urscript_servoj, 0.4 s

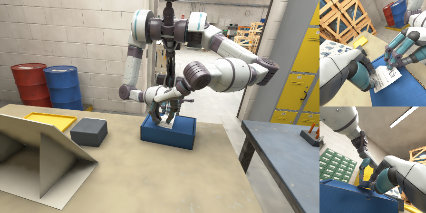R joints 39 10 -68 111 -83 -77 87, 586 143 113, 92 0 -40, 39 -21 90, 0, tips 21 50 152, 30 64 154, 5 64 154. L joints 86 51 -66 102 97 -66 -45, 671 145 111, 1 0 -100, -5 100 0, 21, tips 21 -38 153, 30 -78 155, 6 -80 155. Torso joints 459. Base. Camera 1319 291 498, -87 -23 -44, -28 96 6
servoj([0.6827, 0.1738, -1.1847, 1.9378, -1.4399, -1.3435, 1.5255]) # right
rq_move(255) # right
set_thumb([0.021, 0.050, 0.152]) # right
set_index([0.030, 0.064, 0.154]) # right
set_middle([0.005, 0.064, 0.154]) # right
servoj([1.4950, 0.8860, -1.1507, 1.7854, 1.6962, -1.1513, -0.7813]) # left
rq_move(210) # left
set_thumb([0.021, -0.038, 0.153]) # left
set_index([0.030, -0.078, 0.155]) # left
set_middle([0.006, -0.080, 0.155]) # left
set_torso([0.459])
set_base([0.000, 0.000, 0.0000])

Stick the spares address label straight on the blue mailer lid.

servoj([0.6836, 0.1735, -1.1842, 1.9369, -1.4393, -1.3428, 1.5259]) # right
set_thumb([0.022, 0.055, 0.150]) # right
set_index([0.029, 0.059, 0.152]) # right
set_middle([0.006, 0.063, 0.154]) # right
servoj([1.4733, 0.8816, -1.1522, 1.7732, 1.6884, -1.1358, -0.8001]) # left
rq_move(213) # left
set_thumb([0.021, -0.039, 0.153]) # left
set_index([0.030, -0.077, 0.155]) # left
set_middle([0.006, -0.078, 0.155]) # left
set_base([0.000, 0.000, 0.0001])
